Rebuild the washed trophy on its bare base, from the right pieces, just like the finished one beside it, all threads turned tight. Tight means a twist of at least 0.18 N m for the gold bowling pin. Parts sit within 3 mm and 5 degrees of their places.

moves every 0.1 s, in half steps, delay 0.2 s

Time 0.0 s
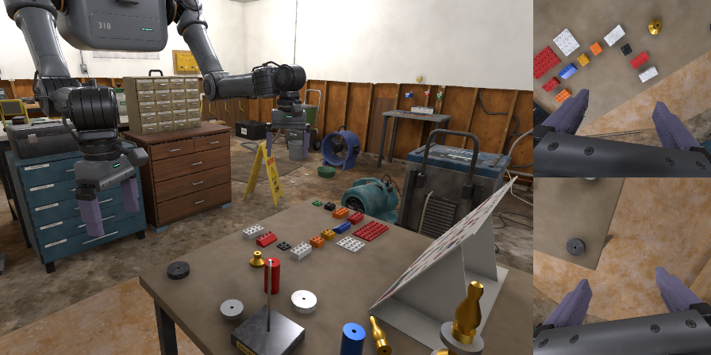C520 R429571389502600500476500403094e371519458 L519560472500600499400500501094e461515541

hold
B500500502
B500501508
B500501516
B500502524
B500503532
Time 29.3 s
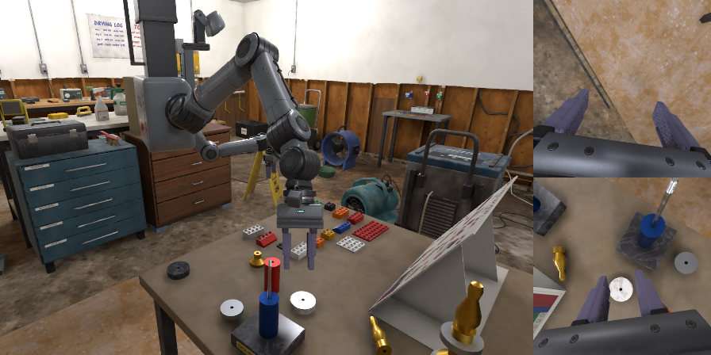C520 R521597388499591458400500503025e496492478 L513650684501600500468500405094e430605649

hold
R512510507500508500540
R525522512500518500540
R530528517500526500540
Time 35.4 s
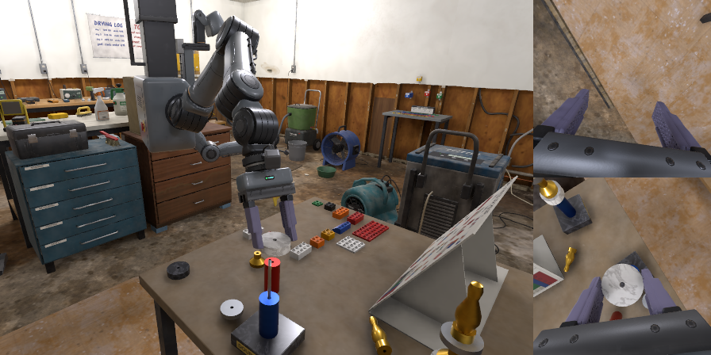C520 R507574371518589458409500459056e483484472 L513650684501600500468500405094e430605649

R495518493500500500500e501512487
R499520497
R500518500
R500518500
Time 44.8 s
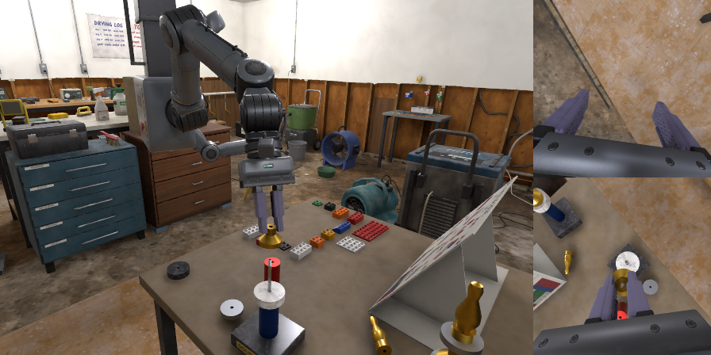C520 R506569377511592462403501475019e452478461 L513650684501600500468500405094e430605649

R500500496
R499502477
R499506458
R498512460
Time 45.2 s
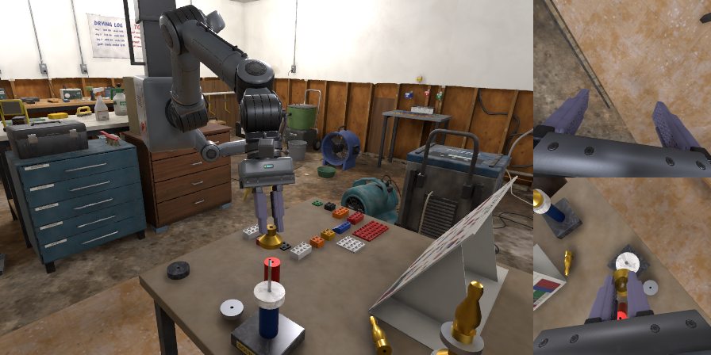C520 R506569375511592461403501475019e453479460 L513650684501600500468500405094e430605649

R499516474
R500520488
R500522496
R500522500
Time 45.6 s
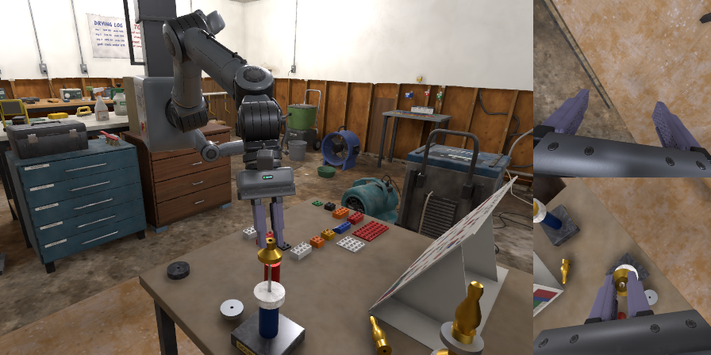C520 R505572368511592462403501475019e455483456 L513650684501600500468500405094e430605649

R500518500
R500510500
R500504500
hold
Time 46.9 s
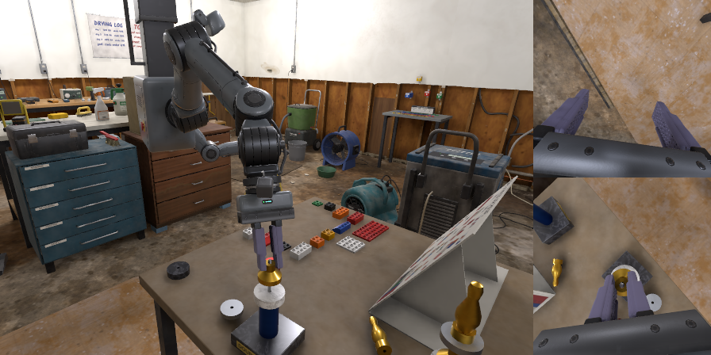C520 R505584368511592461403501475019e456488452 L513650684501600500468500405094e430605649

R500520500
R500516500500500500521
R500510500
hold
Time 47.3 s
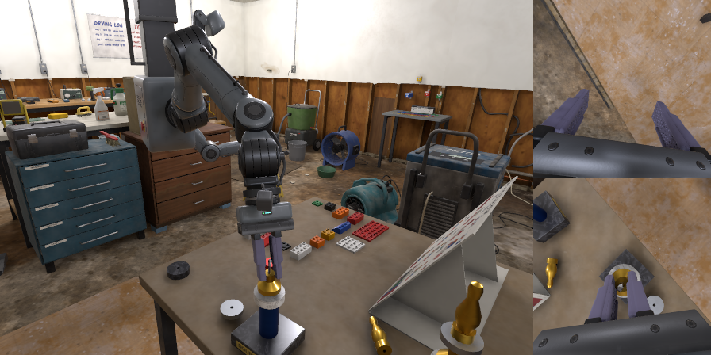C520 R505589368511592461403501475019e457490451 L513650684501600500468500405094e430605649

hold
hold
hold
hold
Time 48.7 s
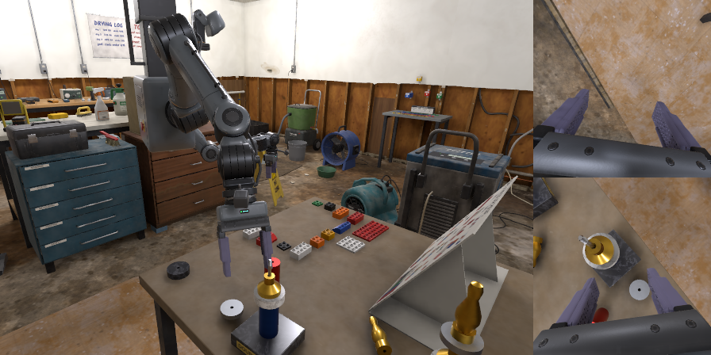C520 R492596382513590459405500469076e445484454 L513650684501600500468500405094e430605649

R478544515
R492524507500498500500
hold
hold
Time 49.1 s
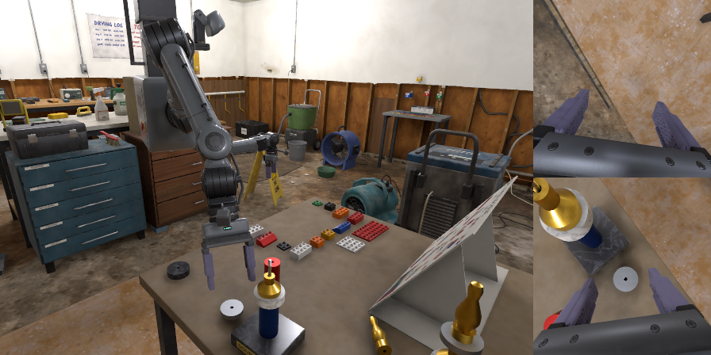C520 R485608387515590458406500467076e443487451 L513650684501600500468500405094e430605649

hold
hold
R499522497
R500546496
R502554497
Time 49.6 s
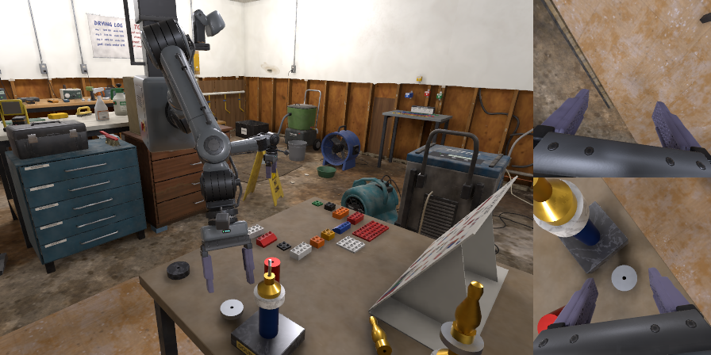C520 R485608387515590458406500466076e444488451 L513650684501600500468500405094e430605649

R503550495
R501546494
R502538497
R500522500
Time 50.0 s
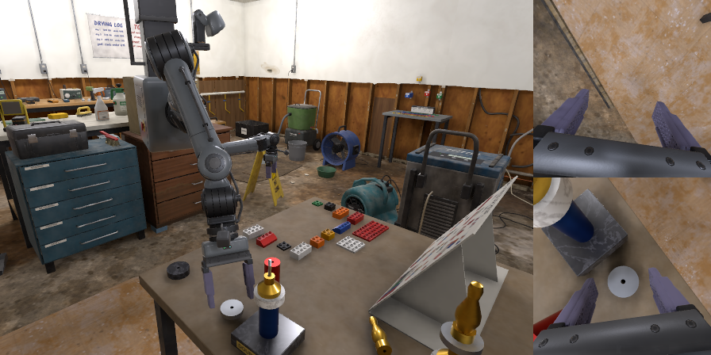C520 R486621385515590459406500466076e447495446 L513650684501600500468500405094e430605649

hold
hold
R501498498500500500460
R501500498500500500460
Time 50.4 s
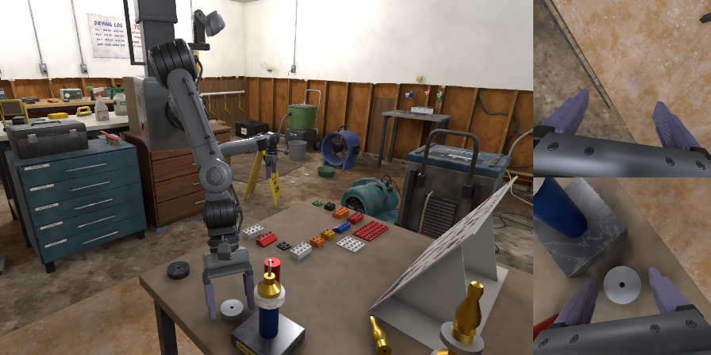C520 R486624385515590459406500466076e448497445 L513650684501600500468500405094e430605649

R500500500500500500460
R500500500500500500460
R498500499500500500460
R500500500500500500490
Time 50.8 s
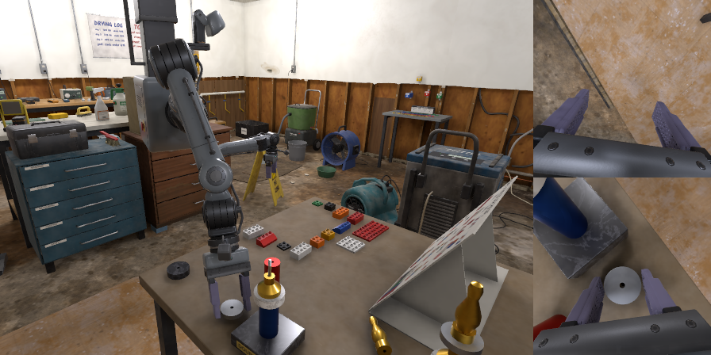C520 R486624385515590459406500466049e448497445 L513650684501600500468500405094e430605649

R500500500500500500490
R500500500500500500490
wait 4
R501476498
R504450498500502500500
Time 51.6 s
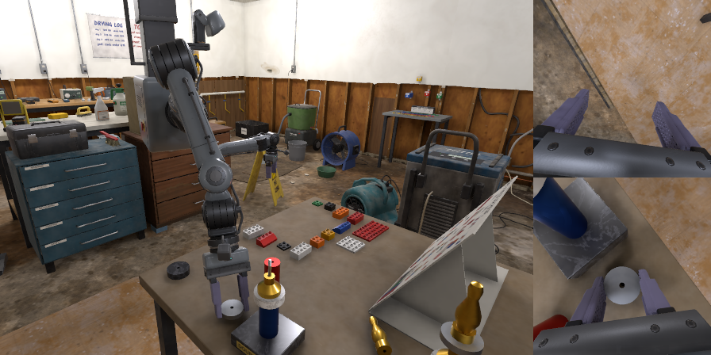C520 R486624385515590459406500466048e448497445 L513650684501600500468500405094e430605649

R509426492500504500500
R517412487500506500500
R519406483500506500500
R522406482500506500500
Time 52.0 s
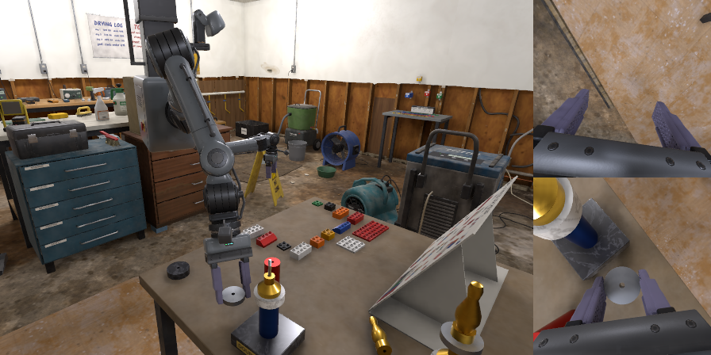C520 R488609384514590458405500469048e446489450 L513650684501600500468500405094e430605649

R523406483500506500500
R524406482
R526408478502504501500
R526414478502506501500
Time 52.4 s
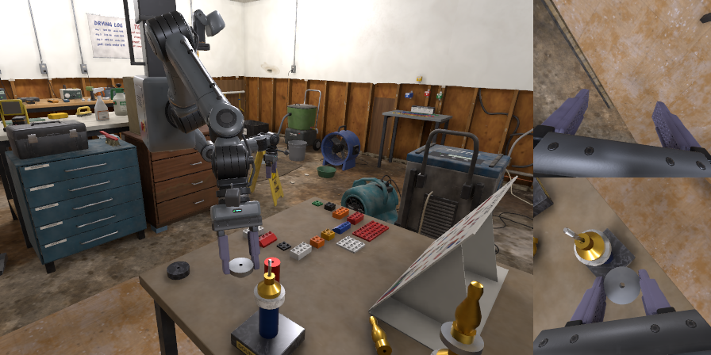C520 R493588380512590458404500472048e445480457 L513650684501600500468500405094e430605649

R524434482500504500500
R521456484498502499500
R510478490
hold
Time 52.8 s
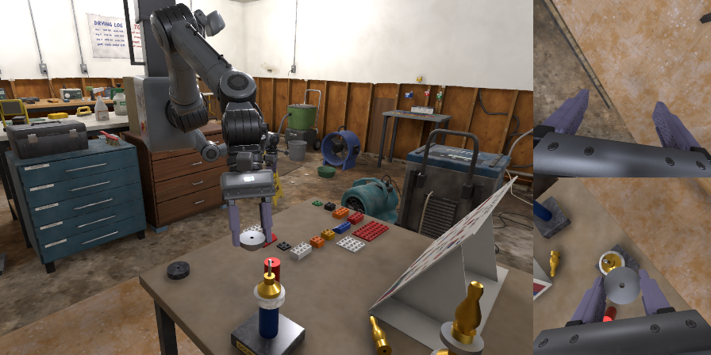C520 R498573376511590457403500475048e448477460 L513650684501600500468500405094e430605649

R500500500500500500500
hold
R504500498
R515502486
R526504474
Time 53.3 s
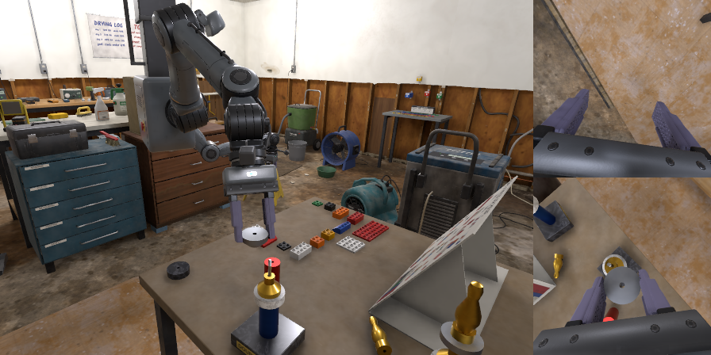C520 R499572375511590457403500476048e448477460 L513650684501600500468500405094e430605649

R529504468
R528506470
R517514482
R507520492
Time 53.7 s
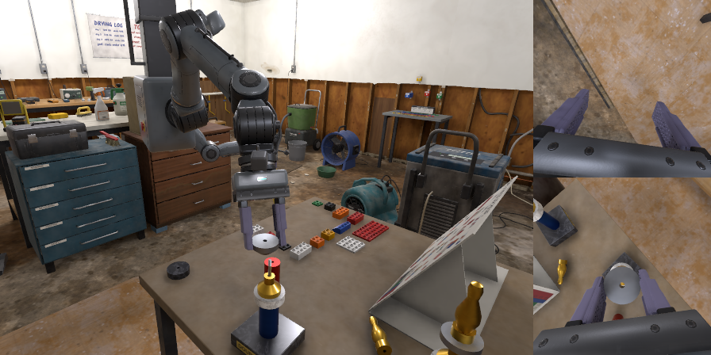C520 R505573369511590458403500476048e454482457 L513650684501600500468500405094e430605649

R501520498
R500518500
R500516500
R500516500
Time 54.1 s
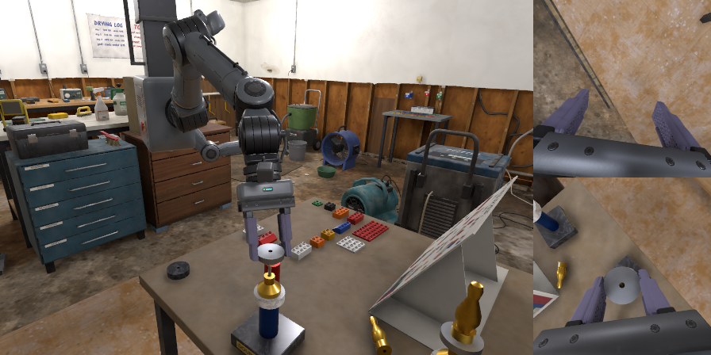C520 R505578368511590457403500476048e455485455 L513650684501600500468500405094e430605649

R500512500
hold
hold
hold
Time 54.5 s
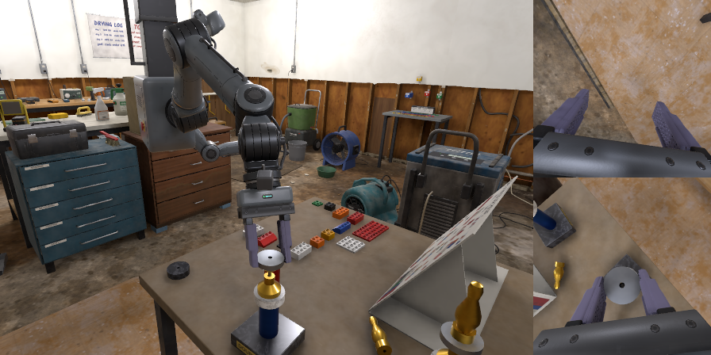C520 R505580368511590457403500476048e456486454 L513650684501600500468500405094e430605649

R500510500
R500522500
R500522500
R500516500500500500522
hold
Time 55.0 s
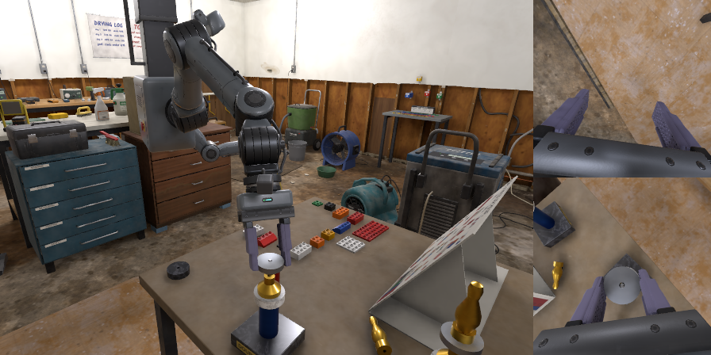C520 R506583368511590458403500476048e456487453 L513650684501600500468500405094e430605649

hold
hold
hold
hold
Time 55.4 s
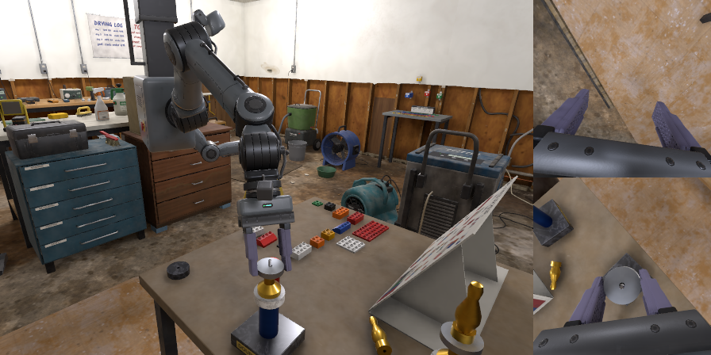C520 R506585368511590458403500476065e456488453 L513650684501600500468500405094e430605649

hold
hold
R503476499
R514452496497496498489
R548448481492490493500
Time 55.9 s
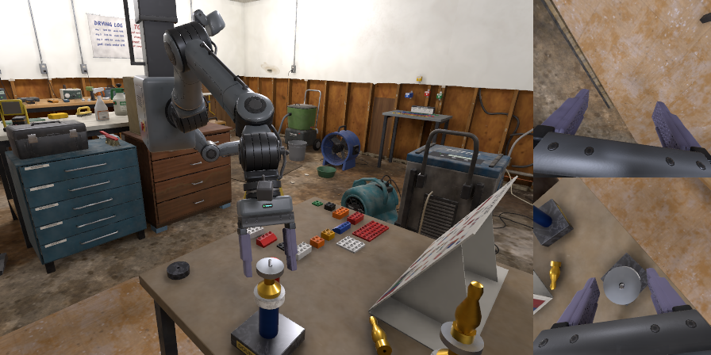C520 R506583368511590458403500475070e456487453 L513650684501600500468500405094e430605649

R581466470490484490500
R599498476488482489500
R604528488488484489500
R599550499490486490500
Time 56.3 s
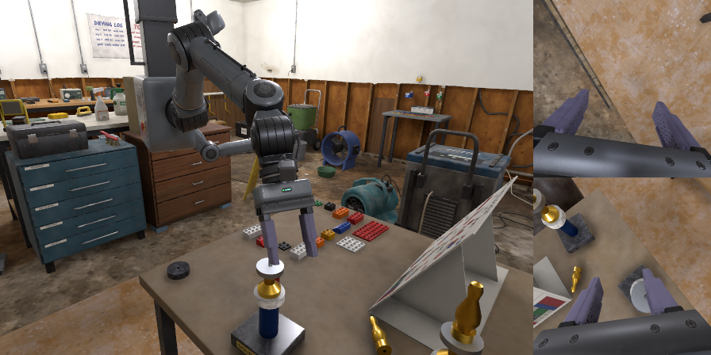C520 R521576363521586453406504465059e460490453 L513650684501600500468500405094e430605649

R593562507489488491500
R587568513491490492500
R582574517491492492500
R576578520491492492500
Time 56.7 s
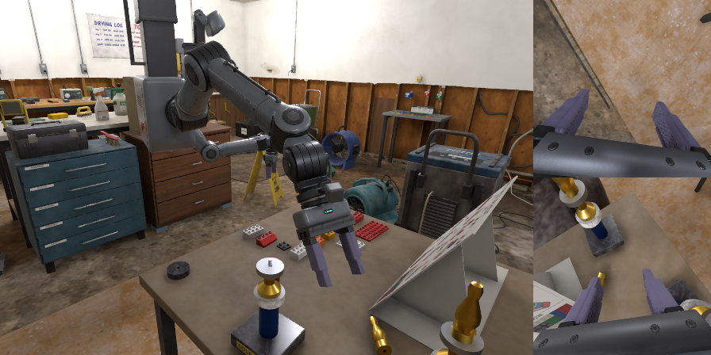C520 R542588364531581450410507457059e470502449 L513650684501600500468500405094e430605649

R570580523492492493500
R554568519494492494500
R536550514495494497500
R518526505
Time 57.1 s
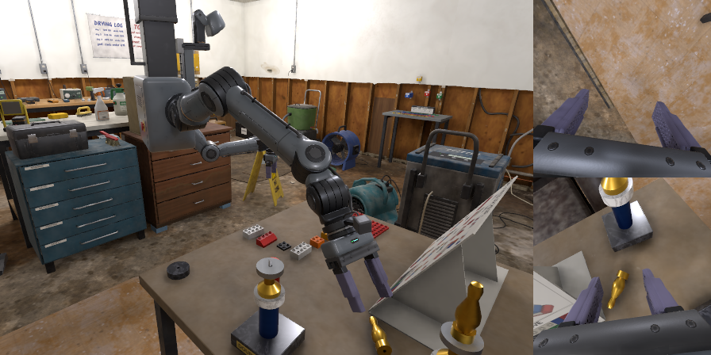C520 R556605368537576447413509451059e478516447 L513650684501600500468500405094e430605649

hold
hold
hold
R502522497
R506542494
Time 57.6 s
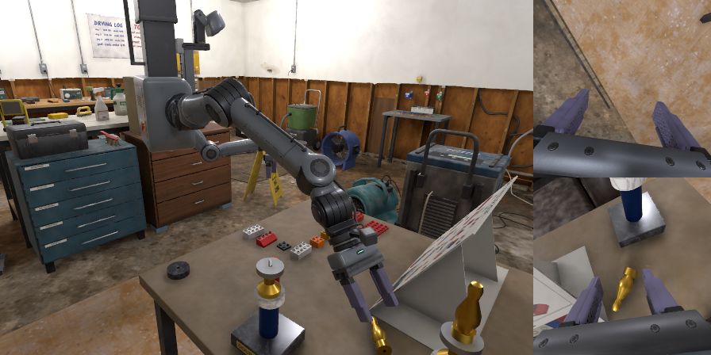C520 R558608369538575447414508450059e479519447 L513650684501600500468500405094e430605649

R506552494
R504548493
R504546493
R503538495
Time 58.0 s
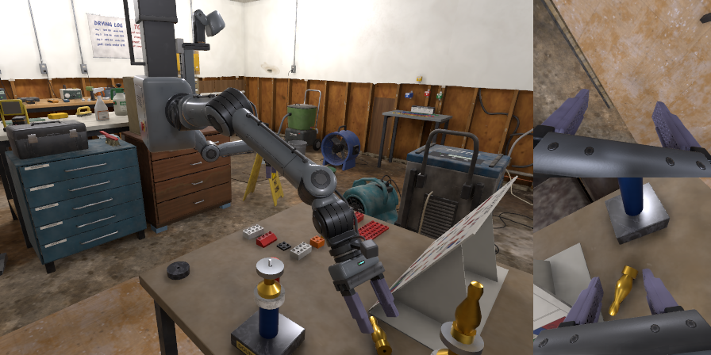C520 R560617368538576447414508450059e481529446 L513650684501600500468500405094e430605649

R502522497
hold
hold
R500498500501500498460
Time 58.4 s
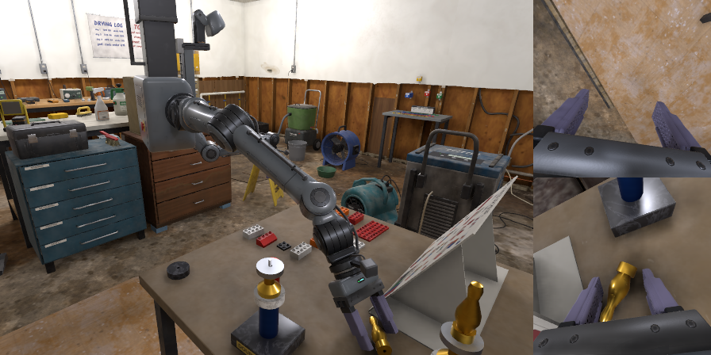C520 R560623367538576447414508450059e481535446 L513650684501600500468500405094e430605649

R500500500501500498460
R500500500500500500460
hold
hold
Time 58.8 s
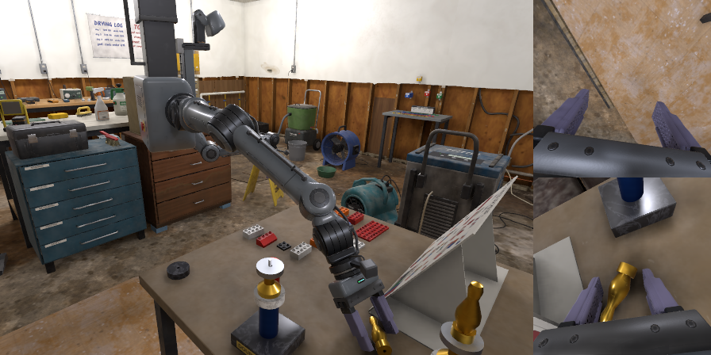C520 R560623367539575447414509450059e481535446 L513650684501600500468500405094e430605649

R500500500500500500460
R500500500500500500464
hold
hold
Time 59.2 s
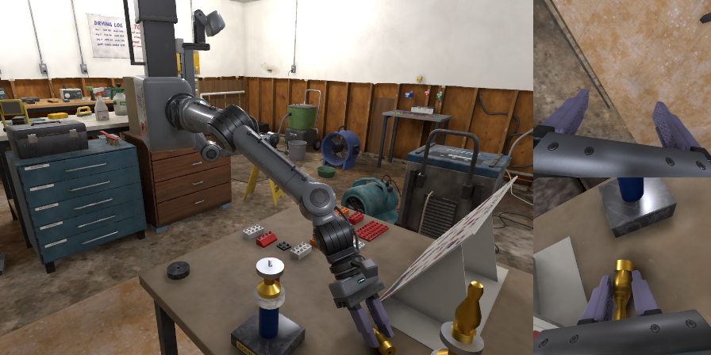C520 R560623367539575447414509450028e481535446 L513650684501600500468500405094e430605649

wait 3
R496478500497498505500
R490456501494494510500
R484448500490488517500
R475454500487482527500
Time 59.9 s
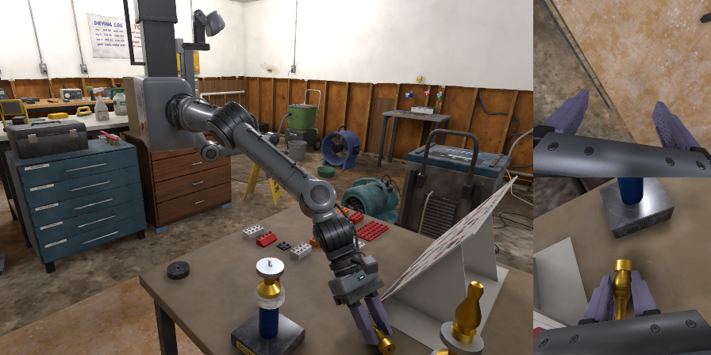C520 R559618367537576446415505448028e481530446 L513650684501600500468500405094e430605649

R472458500485480531500
R471458502488480530500
R469458501488480530500
R469458498487480532500
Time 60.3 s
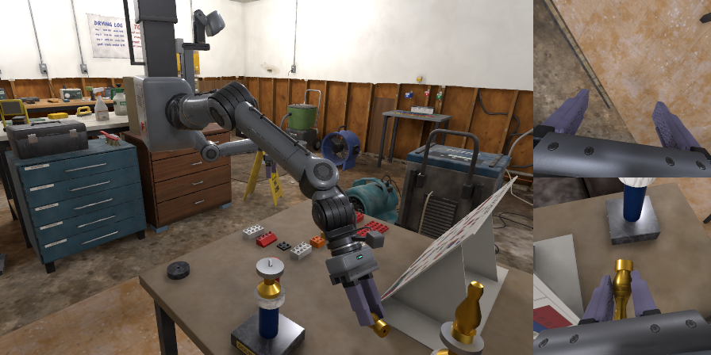C520 R553609367529577443425482437028e482519449 L513650684501600500468500405094e430605649

R469460501488480533500
R469460501489482531500
R469460501489482531500
R469462501491480532500
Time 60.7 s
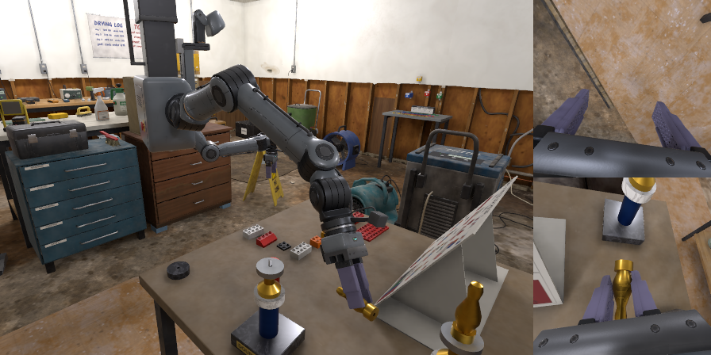C520 R546599367518577439444457429028e483509453 L513650684501600500468500405094e430605649

R469464501493480533500
R469464501494480531500
R469466501494480531500
R469466501495480534500
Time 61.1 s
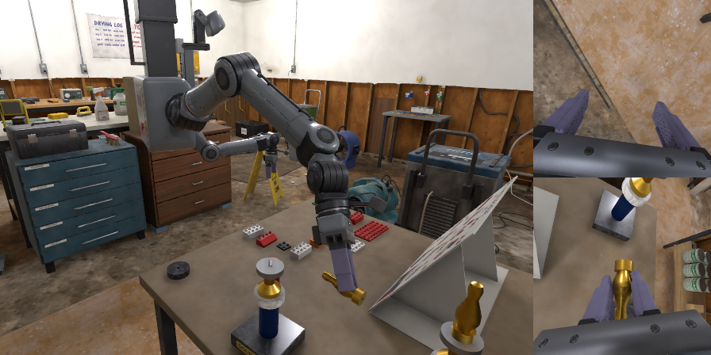C520 R540592368510577437465444425028e485501458 L513650684501600500468500405094e430605649

R469468501495482534500
R472468500496482532500
R472470500497482533500
R471472502497480533500
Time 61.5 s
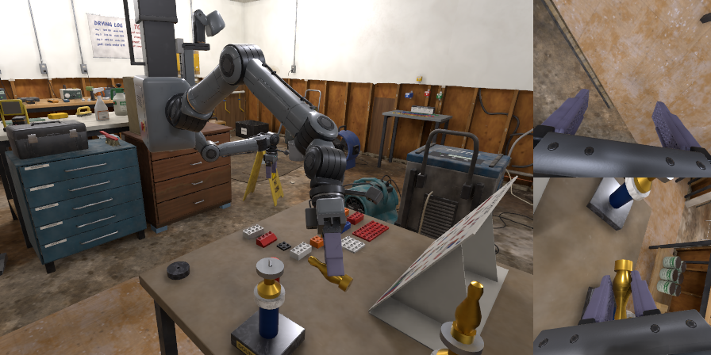C520 R532584368500576435495435424028e488496464 L513650684501600500468500405094e430605649

R471474502499480534500
R472474500499482534500
R472476500500482532500
R472478500502482533500
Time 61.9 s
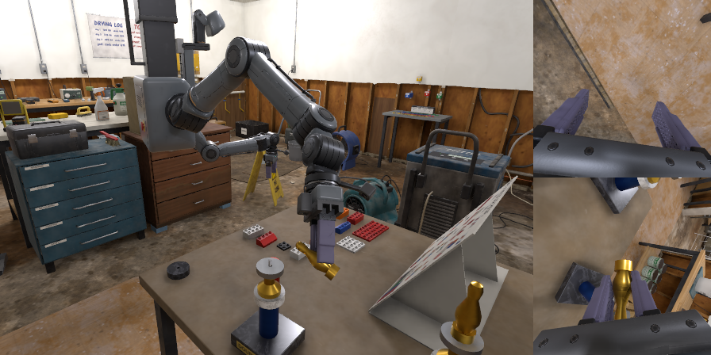C520 R527578368491574433520436426028e491493470 L513650684501600500468500405094e430605649

R474478501502482533500
R476480502502482533500
R474480501504482534500
R474484501505484535500
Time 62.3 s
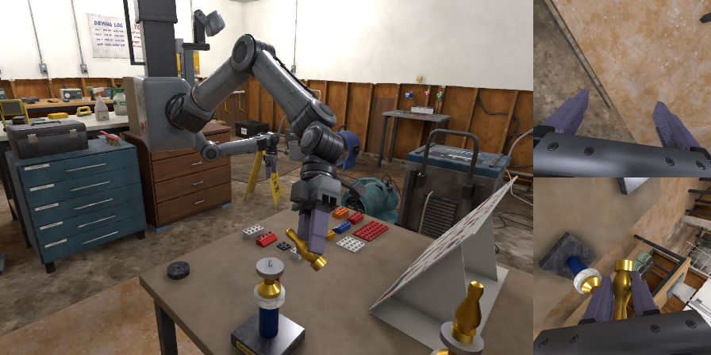C520 R521574368482572432545445430028e495492476 L513650684501600500468500405094e430605649

R477484501506484533500
R477486501506484533500
R477488501506484533500
R477490501506484533500
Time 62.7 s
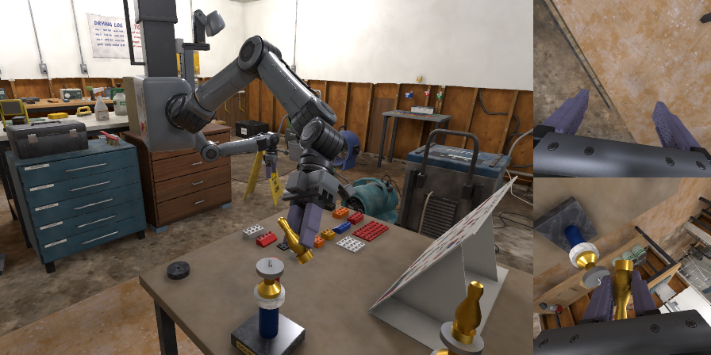C520 R515570369471568433569465436028e499494480 L513650684501600500468500405094e430605649

R478490502508484534500
R480492503511484534500
R481494501511484534500
R479496500511486534500
